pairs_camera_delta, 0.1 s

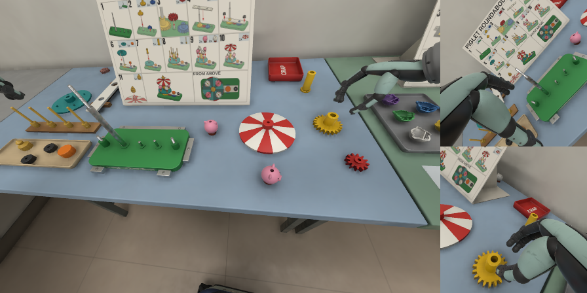R 288 -97 353, -33 64 69, -22 -77 60, 31, tips 13 18 104, 20 62 106, 5 62 105. L -309 -38 196, 9 61 79, -17 79 -59, 81, tips 13 10 103, 20 -89 104, 5 -90 105. Base. Head 11 26. Camera 312, -8 -60 -79

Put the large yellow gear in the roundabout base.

R: position x=+0 y=+0 z=+1 rotation rx=+0.0 ry=+0.1 rz=-0.1 grip=+4 thumb thumb_x=+0 thumb_y=-2 thumb_z=+0 index index_x=+0 index_y=+1 index_z=+0 middle middle_x=+0 middle_y=+1 middle_z=+0 | L: position x=+0 y=+0 z=+0 rotation rx=-0.1 ry=+0.0 rz=+0.0 | base forward=+0 left=+0 turn_left=+0.0
